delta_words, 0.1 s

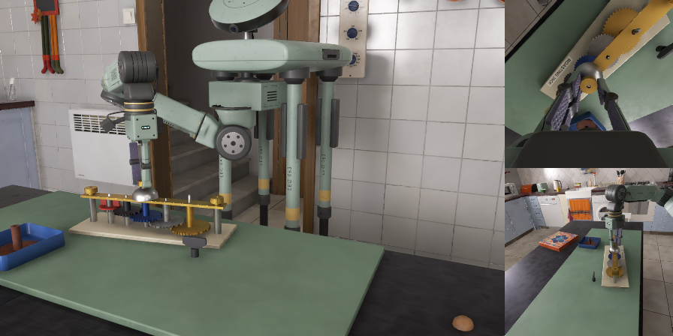R -247 253 952, 0 100 0, 48 0 -88, 28. Base. Camera 395, 0 24 97, 100 0 0

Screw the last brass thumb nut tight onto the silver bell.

R right 0 ccw 1 open 14 B500500500
